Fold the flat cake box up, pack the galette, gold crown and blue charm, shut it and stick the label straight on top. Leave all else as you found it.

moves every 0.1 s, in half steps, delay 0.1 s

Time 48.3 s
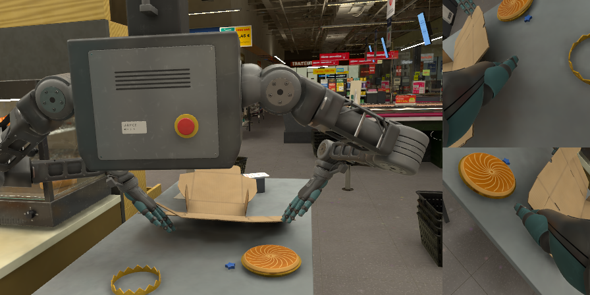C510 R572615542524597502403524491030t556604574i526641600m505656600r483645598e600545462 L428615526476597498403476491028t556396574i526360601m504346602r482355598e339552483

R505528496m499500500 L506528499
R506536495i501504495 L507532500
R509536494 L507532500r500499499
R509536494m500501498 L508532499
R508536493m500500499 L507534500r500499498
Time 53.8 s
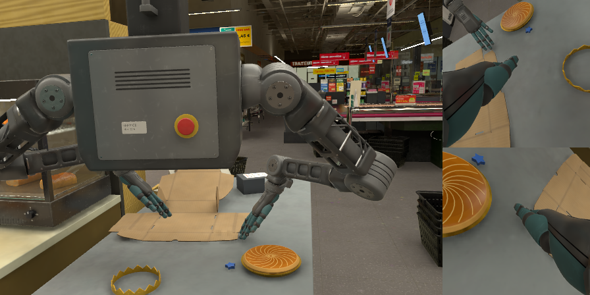C510 R535626543533595501406533496027t556604574i526641600m505651605r483644598e587562471 L426601523476597498403476492028t556396574i526360601m504347602r483358601e337549481

L500500500e535554459
Le542556457
Le547556457
Le539544467
L500500500
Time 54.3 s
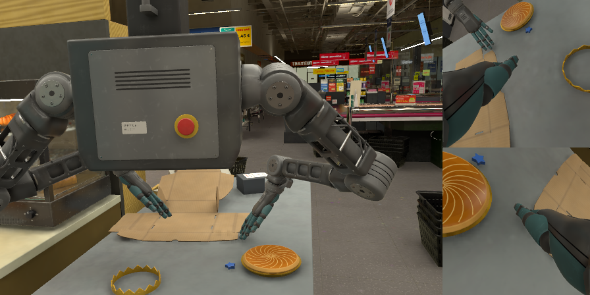C510 R535626542533594501406533496027t556604574i526641600m505651605r483644598e587562471 L426601523476597498403476492028t556396574i526359601m504347602r483358601e348566468

hold
hold
hold
hold
R500462500500502500500 L483516527499498502500i500501500
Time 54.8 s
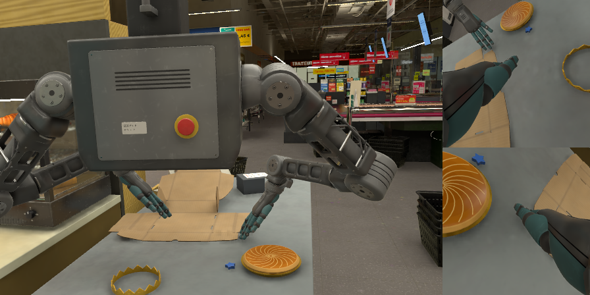C510 R535626543533594501406533496027t556604574i526641600m505651605r483644598e587562471 L426601524475597498403475492028t556396574i526359601m504347602r483358601e349566468

R494428501500504500500 L465532554499496504500i500497496
R462440507500508500500 L459538569501494506500
R424476508500514500500 L458536566500494507500e509508524
R394496509500516500500 L455536564498494506500
R388502509500518500500 L458538563499496504500
